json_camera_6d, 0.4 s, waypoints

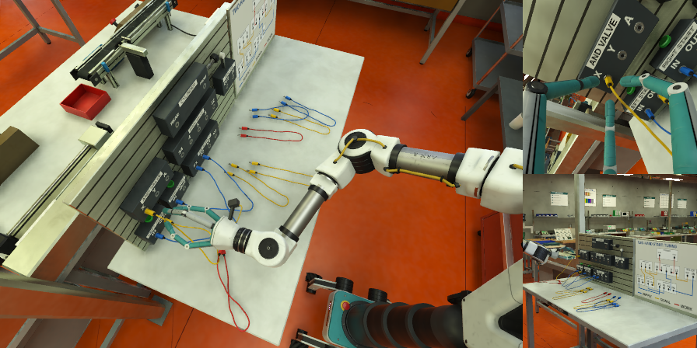R -245 112 701, -92 -23 30, 14 54 83, 35, tips 0 -24 199, 20 12 199, -20 12 199. Base. Camera 899, 2 -49 -87
{"arm": {"position": [-0.245, 0.112, 0.701], "rotation": [0.357, -0.811, 0.464, 0.135, 0.536, 0.833], "gripper": 0.035, "thumb": [0.000, -0.024, 0.199], "index": [0.020, 0.012, 0.199], "middle": [-0.020, 0.012, 0.199]}, "base": [0.000, 0.000, 0.000]}

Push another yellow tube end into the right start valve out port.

{"arm": {"position": [-0.164, 0.072, 0.780], "rotation": [0.359, -0.811, 0.462, 0.327, 0.573, 0.752], "gripper": 0.035, "thumb": [0.000, -0.024, 0.199], "index": [0.020, 0.012, 0.199], "middle": [-0.020, 0.012, 0.199]}, "base": [0.000, 0.000, 0.000]}
